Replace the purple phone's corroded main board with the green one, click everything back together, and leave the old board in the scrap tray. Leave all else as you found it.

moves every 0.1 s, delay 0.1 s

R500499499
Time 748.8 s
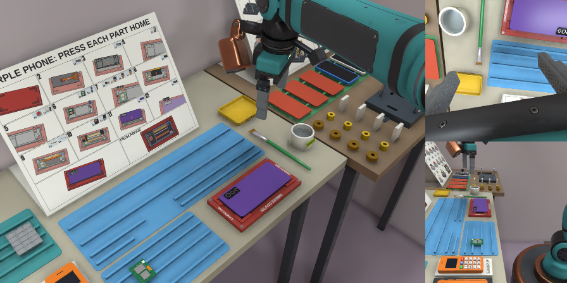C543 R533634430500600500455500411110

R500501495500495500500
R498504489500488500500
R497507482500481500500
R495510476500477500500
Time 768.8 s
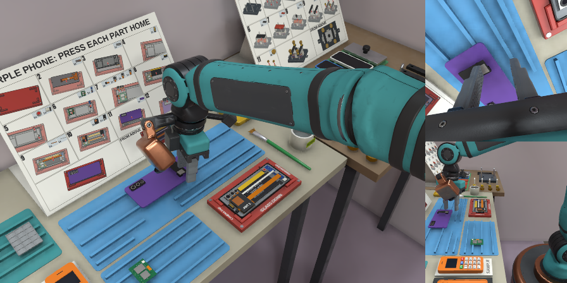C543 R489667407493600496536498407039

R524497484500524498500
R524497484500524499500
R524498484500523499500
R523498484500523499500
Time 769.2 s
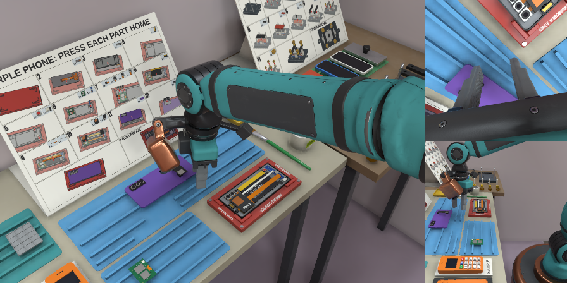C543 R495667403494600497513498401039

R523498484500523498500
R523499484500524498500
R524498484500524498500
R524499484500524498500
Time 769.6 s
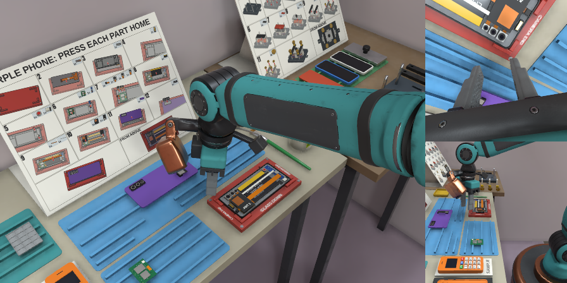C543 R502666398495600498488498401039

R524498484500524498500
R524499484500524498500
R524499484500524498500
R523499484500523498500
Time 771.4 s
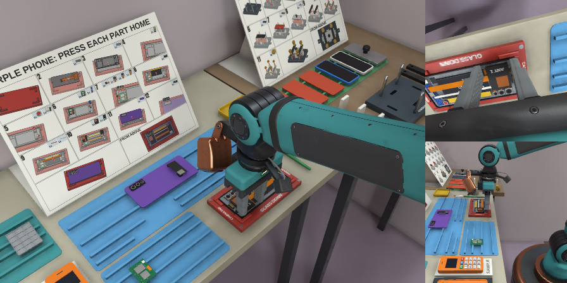C543 R521668386500600500426500433039

R501505500
R501504500
hold
hold
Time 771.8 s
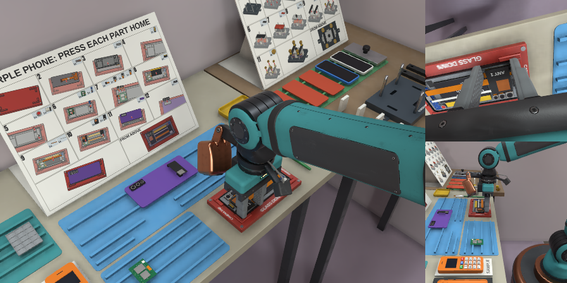C543 R521670386500600500426500432039

R500500499500500500497
hold
R500500499500500500497
hold
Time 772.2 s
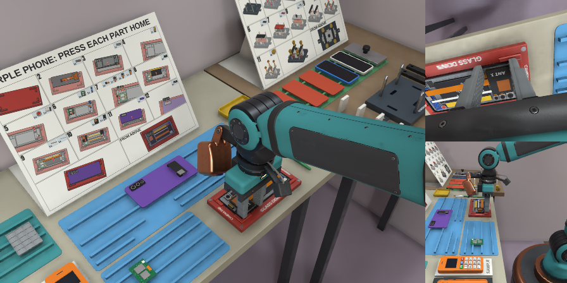C543 R521670386500600500426500433033

R500500499500500500497
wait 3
R501499499500500500495
R501497500
R502497500
R503497502501500500500
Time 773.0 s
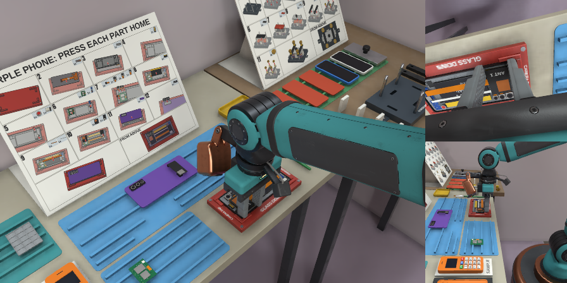C543 R521670386500600500426500433032

R505498503501500499500
R506498504502500498500
R505499504
hold
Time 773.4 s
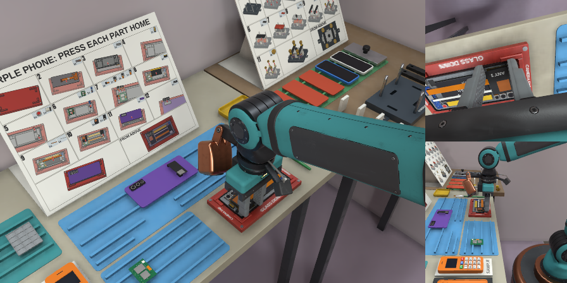C543 R521670386501600500427501432032

R501499501501501500500
R498498498500501501500
R497497497
R498496498
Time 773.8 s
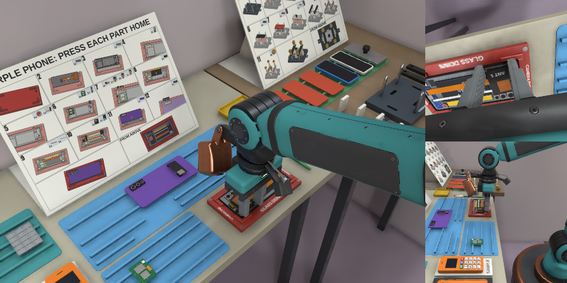C543 R521670386500600500426501432032

hold
hold
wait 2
R499496499500500500507
R495494499
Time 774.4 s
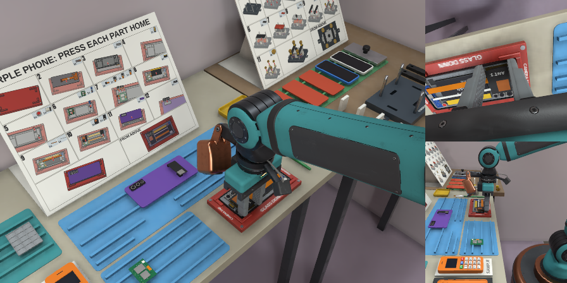C543 R521669386500600500426501433032

R486492498
R474493497
R459495496
R446497495
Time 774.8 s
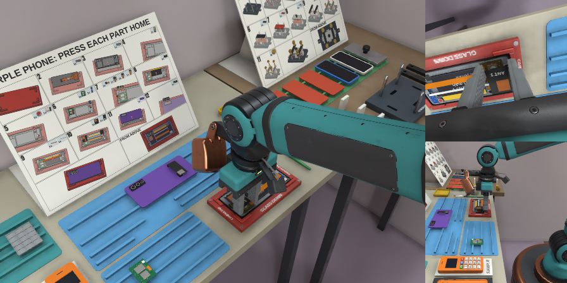C543 R516667386501600501426501433032

R437499494
R434501494
R434505494
R439508494
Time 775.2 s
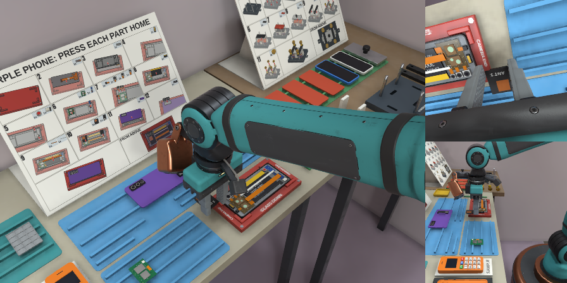C543 R497667385501600501426501433032

R450512495
R463513496
R477513497
R488511498
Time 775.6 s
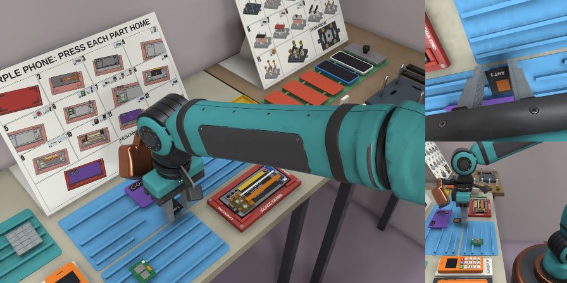C543 R481671384501600501426501433032

R495509499
R498506499500500501500
hold
hold
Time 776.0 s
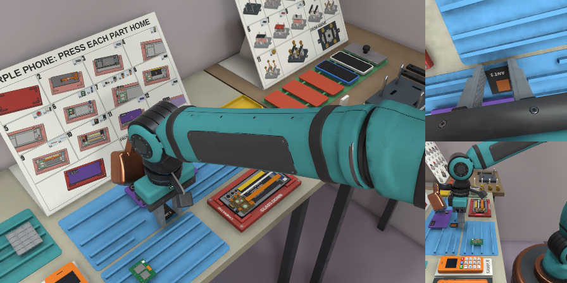C543 R479674383500600500426500433032

hold
R501500499500500500510
R501500499500500500509
hold
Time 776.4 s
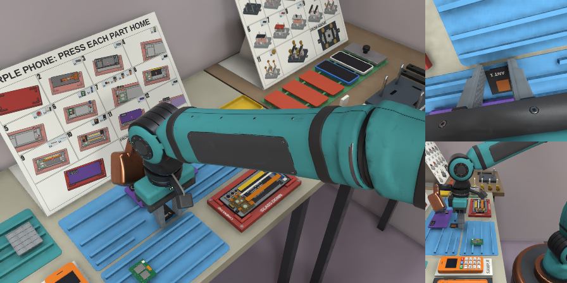C543 R479674383500600500426500433042

hold
R500498500
R500494500
R502489501
R511484504501500501500
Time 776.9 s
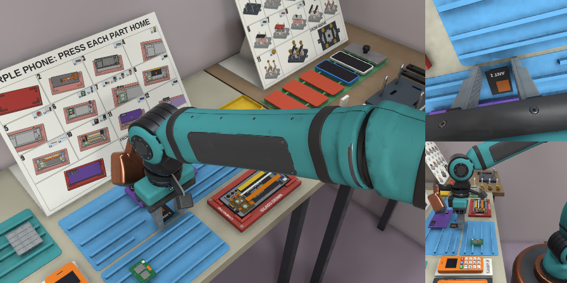C543 R479674383500600500426500433041

R522480510502500502500
R538481518503500503500
R552485525504500504540
R561490530504500504540
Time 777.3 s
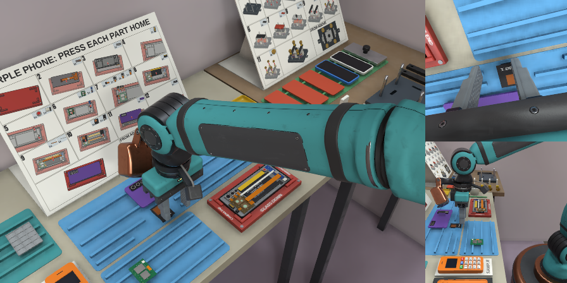C543 R486668387498600502426500432042

R566493532504500504540
R567495533505500503537
R566497533505500503500
R561499530505500503500
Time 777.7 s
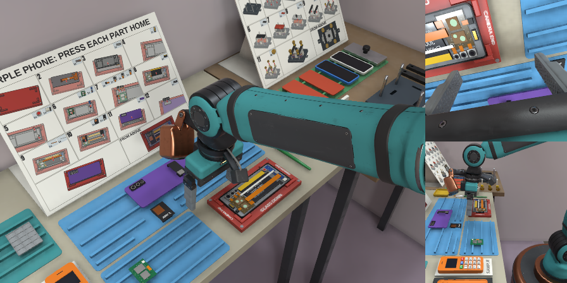C543 R506666396493600506426499433110

R553500526505500503500
R540501519505500503500
R528501513504500503500
R517501507
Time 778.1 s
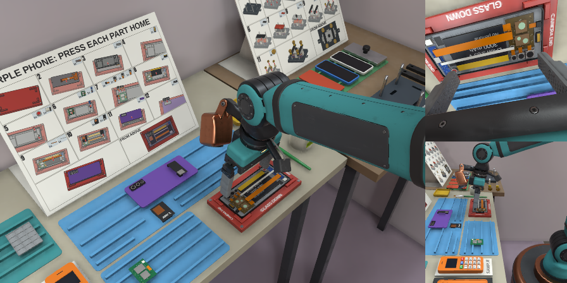C543 R521666404489599511426499432110

hold
R504499501501500500500
R501499500
hold
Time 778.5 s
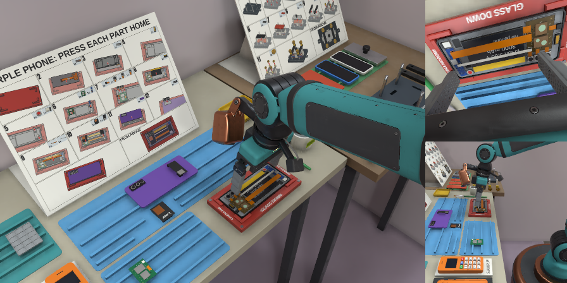C543 R524667405488598513426500432110

hold
R501502500
R501505500
R501507500
R501507500
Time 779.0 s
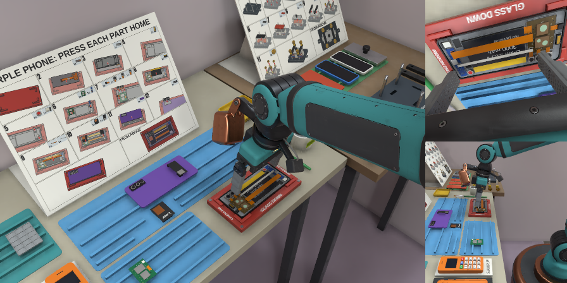C543 R524668406488598513426500432110

R501505499
R501503499
hold
hold
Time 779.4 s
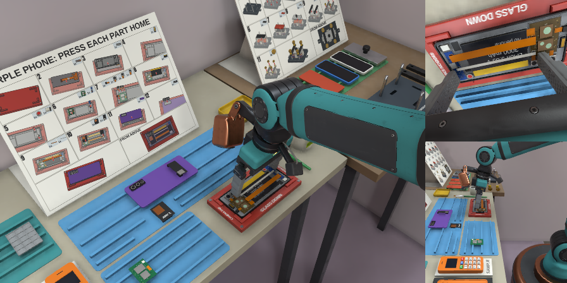C543 R525670406488598513426500432110

R500500499500500500497
hold
R500499499500500500497
hold
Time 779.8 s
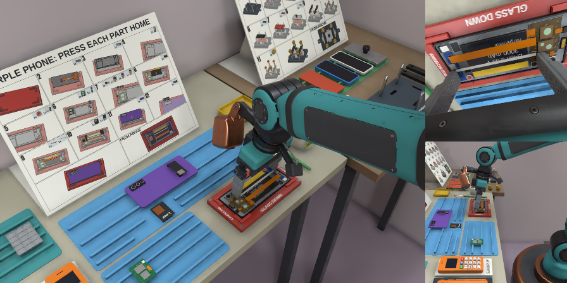C543 R524670406488599513426500432107

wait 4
R501498499501500500490
R501497500
R502497500
R503498501
